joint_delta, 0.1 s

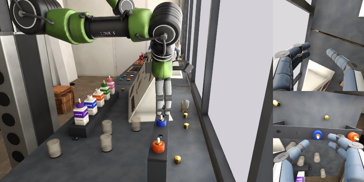R joints 4 11 80 35 -99 79, 524 -200 159, 2 -7 -100, 17 -98 7, 45, tips 0 -32 146, 12 30 147, -12 31 146. L joints 37 34 49 -6 -103 -29, 554 559 180, 34 -1 -94, -93 -17 -34, 40, tips 0 29 146, 12 -28 147, -12 -28 147. Torso joints 819. Base. Camera 550 -711 377, -18 93 -32, 98 18 -2

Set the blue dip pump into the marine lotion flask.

R498502477499517490499t500500500i500500500m500500500 L500500500500500500501t500500500i500500500m500500501 B500500500
